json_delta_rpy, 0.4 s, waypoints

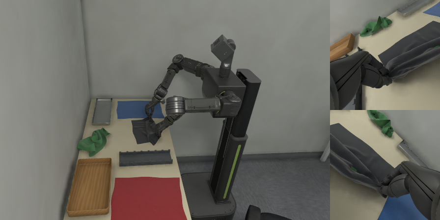R 452 -252 53, -7 8 -99, 99 12 -6, 0, tips 13 33 105, 18 42 105, 4 40 106, -10 38 102, -23 40 92. L 412 -24 65, -3 -22 -98, -99 -14 7, 0, tips 13 -32 105, 18 -42 105, 3 -39 106, -10 -38 103, -23 -40 92. Base. Camera 636 1297 1069, -16 -84 -52, -99 14 7

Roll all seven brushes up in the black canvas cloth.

{"right": {"position": {"x": 2.0, "y": -0.5, "z": 3.1}, "rotation": {"roll": 0.1, "pitch": 1.5, "yaw": -0.5}, "thumb": {"thumb_x": 4.2, "thumb_y": 34.7, "thumb_z": -19.7}, "index": {"index_x": -3.4, "index_y": -19.3, "index_z": -10.2}, "middle": {"middle_x": -0.1, "middle_y": -10.9, "middle_z": -6.3}, "ring": {"ring_x": 0.0, "ring_y": -0.1, "ring_z": 0.0}, "little": {"little_x": 0.1, "little_y": 0.4, "little_z": -0.1}}, "left": {"position": {"x": 3.7, "y": 0.7, "z": 3.2}, "rotation": {"roll": -0.4, "pitch": 1.1, "yaw": 0.0}, "thumb": {"thumb_x": 4.5, "thumb_y": -33.6, "thumb_z": -19.3}, "index": {"index_x": -2.8, "index_y": 19.0, "index_z": -10.0}, "middle": {"middle_x": 1.9, "middle_y": 10.6, "middle_z": -6.5}, "little": {"little_x": 0.1, "little_y": 0.0, "little_z": 0.0}}, "base": {"forward": -0.1, "left": 0.7, "turn_left": 0.0}}
